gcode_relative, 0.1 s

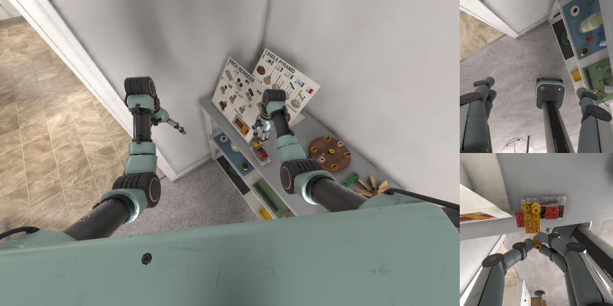R 568 -192 142, -9 14 -99, -91 -41 3, 4, tips 0 -12 145, 12 8 146, -12 10 147. L 578 228 231, 0 0 -100, 0 -100 0, 126, tips 0 75 145, 12 -74 147, -12 -74 147. Base. Camera 119 -6 817, 49 -5 -87, -10 -99 0

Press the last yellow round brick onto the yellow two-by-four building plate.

T1 G91 G1 X0.0 Y0.0 Z0.0 A0.0 B0.0 C0.0 S0.0
